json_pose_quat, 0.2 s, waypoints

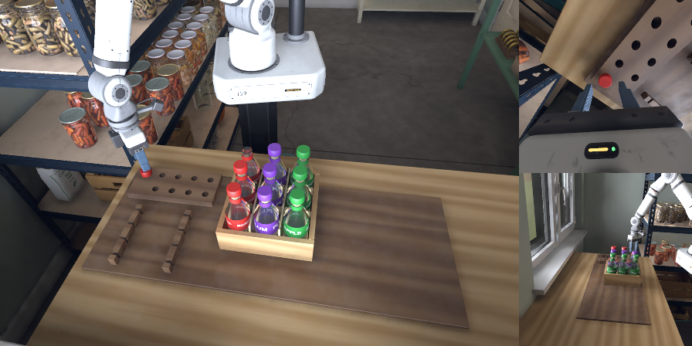R 405 -314 79, 0 0 -100, 84 54 0, 48. Camera 1067 11 702, -69 -1 -73, 4 100 -5
{"arm": {"position": [0.405, -0.314, 0.079], "rotation": [0.000, 0.480, 0.877, 0.000], "gripper": 0.048}}

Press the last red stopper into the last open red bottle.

{"arm": {"position": [0.406, -0.314, 0.077], "rotation": [-0.003, 0.479, 0.878, 0.002]}}
